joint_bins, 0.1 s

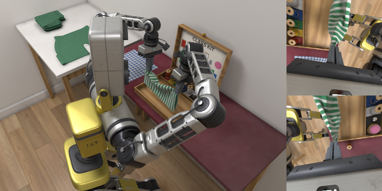R joints 128 16 -100 90 -41 92 -33, 347 -7 185, -21 6 -98, 95 25 -19, 2. L joints 141 56 -109 117 -42 96 -14, 297 190 185, -15 -17 -97, -95 -25 19, 2. Torso joints 237. Base. Camera -83 -672 934, 26 66 -70, 92 -40 -3

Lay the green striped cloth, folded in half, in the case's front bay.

128 125 129 126 128 128 129 2 128 131 128 129 128 130 127 5 128 128 128 128
